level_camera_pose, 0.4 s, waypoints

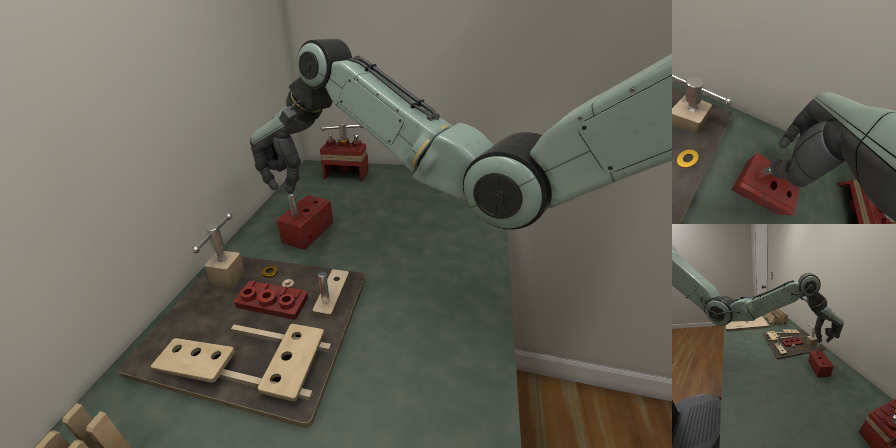R -144 340 695, 0 100 0, -85 0 53, 10, tips 20 36 148, 21 78 150, 8 52 89, -13 49 79. Base. Camera 1302, -5 54 84, 100 9 0
R464585424500600500415500553010t500500500i500500500m500500500r500500500 B500500500

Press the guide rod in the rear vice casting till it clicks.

R464587424500600500415500553014t500496501
